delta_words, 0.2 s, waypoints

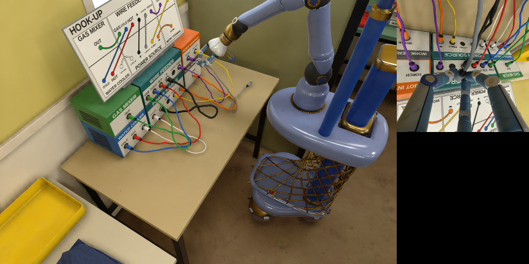R -15 812 1118, -67 74 -1, -52 -48 -70, 9, tips 0 -19 149, 8 7 146, -2 8 146. Base. Camera 1911, -3 76 64, 100 4 0

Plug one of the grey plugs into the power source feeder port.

R left 1 down 1 tipleft 1 open 31t500537476i468474465m528470466 B500500500
